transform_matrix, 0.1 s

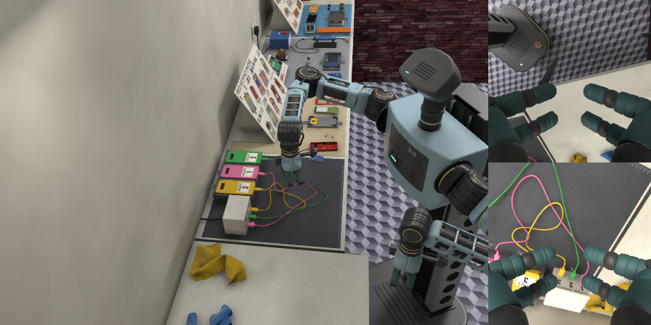R 433 -185 173, 1 -1 -100, 15 99 -1, 26, tips 19 -21 109, 19 21 109, -19 21 109, -19 -22 109. L 312 318 201, 0 0 -100, 70 71 0, 26, tips 19 21 109, 19 -21 109, -19 -21 109, -19 21 109. Base. Camera 844 914 1321, -17 -73 -66, -94 31 -11
right matrix: -0.988 0.154 0.005 0.433 0.154 0.988 -0.009 -0.185 -0.007 -0.008 -1.000 0.173; gripper: 0.026; thumb: 0.019 -0.021 0.109; index: 0.019 0.021 0.109; middle: -0.019 0.021 0.109; ring: -0.019 -0.022 0.109
left matrix: -0.710 0.704 0.004 0.312 0.704 0.710 -0.003 0.318 -0.005 0.001 -1.000 0.201; gripper: 0.026; thumb: 0.019 0.021 0.109; index: 0.019 -0.021 0.109; middle: -0.019 -0.021 0.109; ring: -0.019 0.021 0.109
base: 0.000 0.000 0.000

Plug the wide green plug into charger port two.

right matrix: -0.988 0.152 -0.001 0.431 0.152 0.988 -0.010 -0.185 0.000 -0.010 -1.000 0.174; ring: -0.019 -0.021 0.109
left matrix: -0.710 0.704 0.004 0.312 0.704 0.710 -0.002 0.318 -0.004 0.002 -1.000 0.201; gripper: 0.025; index: 0.019 -0.020 0.109; middle: -0.019 -0.020 0.109
